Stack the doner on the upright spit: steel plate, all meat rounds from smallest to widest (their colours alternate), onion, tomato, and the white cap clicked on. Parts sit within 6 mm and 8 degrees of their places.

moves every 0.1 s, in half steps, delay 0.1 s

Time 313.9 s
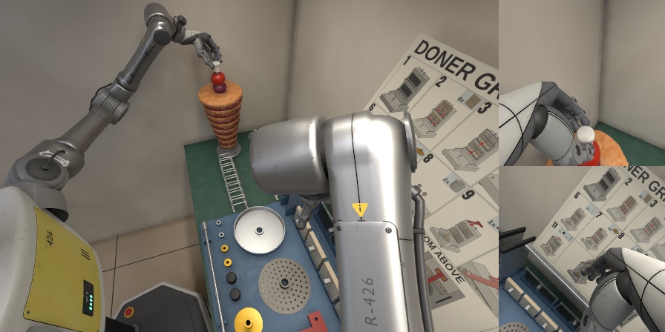C548 R532595309500600500589500546104t509490633i525612635m507613635r489613631e514581218 L465603476546586477455500411024t515470634i525429635m506429636r488435632e370619434

L498478495
Lr500501500
Lr500495500
Lr500501500
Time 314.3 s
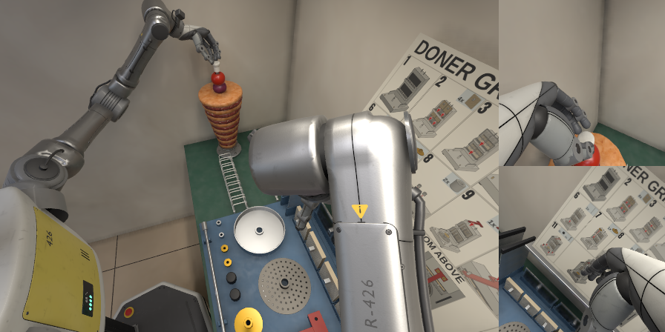C548 R532594309500600500589500546104t509490633i525612635m507613635r489613631e514581218 L465599476546586477455500411020t516468634i525432635m506431635r488436632e371616434

Lt500499500r500495500
L495484493501500498500t499505501i500494501m500495501r500493500
L491462488500500496500t499508501i500491501m500491501r500489500
L473454474494500490500t498511500i500488500m500488500r500489500
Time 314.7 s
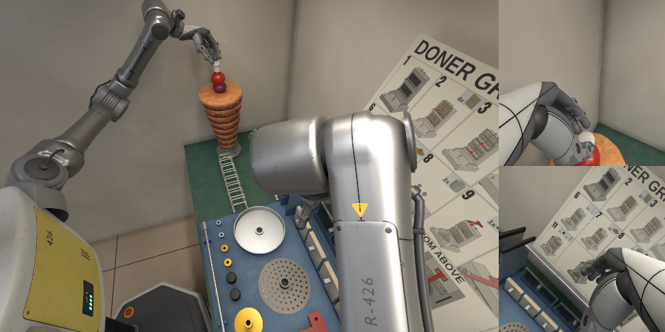C548 R532595309500600500589500546104t509490633i525612635m507613635r489613631e514581218 L465598476546585477455500411020t516468634i525431635m506431635r488431632e371616434

L448462453488500480500t498511500i500489500m500489500r500489500
L430474441486502472500
L425478438485502469500
L432482442485502473500
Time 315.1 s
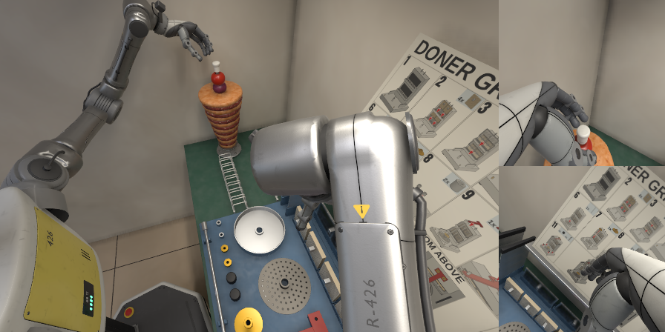C548 R532595309500600500589500546104t509490633i525612635m507613635r489613631e514581218 L456590467558577472455501411047t513481634i525418635m506418635r488418632e363620433

L447488450487502479500
L466492467492500486500
L484496484
L495496493498502499500
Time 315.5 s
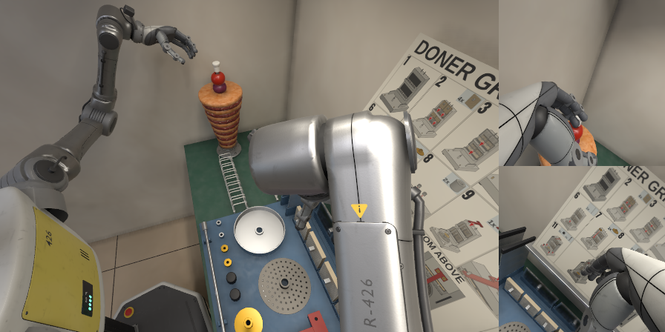C548 R532594309500600500589500546104t509490633i525612635m507613635r489613631e514581218 L445587458570563466455501411049t513482634i525417635m506417635r488416632e355631431

hold
L499498497
hold
hold
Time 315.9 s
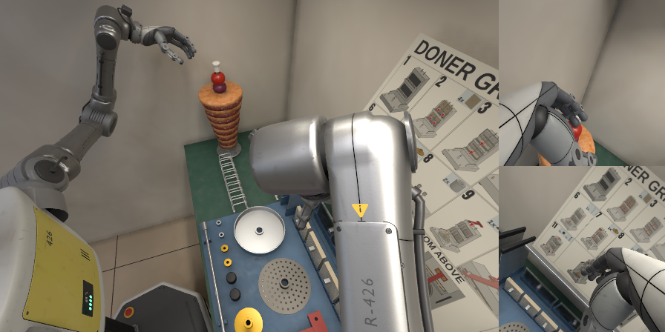C548 R532595309500600500589500546104t509490633i525612635m507613635r489613631e514581218 L444587457570562465454501411049t513482634i525417635m506417635r488416632e355632431

hold
hold
hold
hold
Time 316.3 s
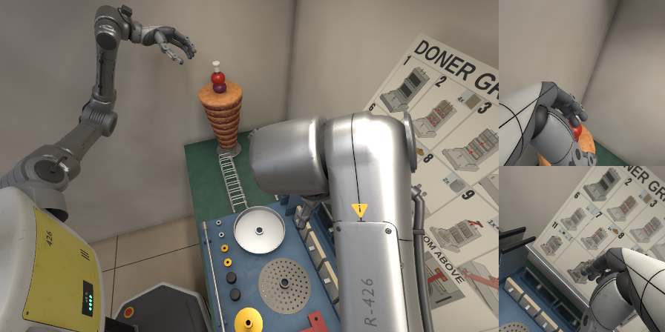C548 R532594309500600500589500546104t509490633i525612635m507613635r489613631e514581218 L444587457570563465454501411049t513482634i525417635m506417635r488416632e355632431

hold
hold
hold
hold
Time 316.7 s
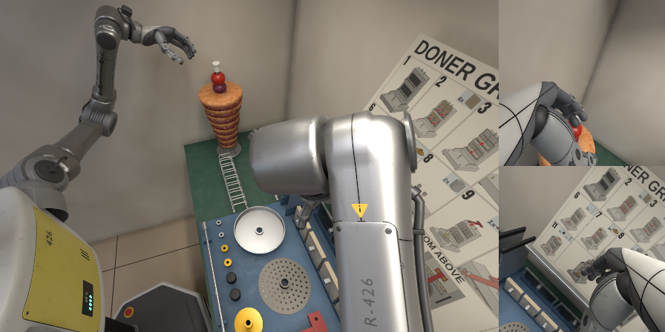C548 R532595309500600500589500546104t509490633i525612635m507613635r489613631e514581218 L444587457570563465454501411049t513482634i525417635m506417635r488416632e355632431

done
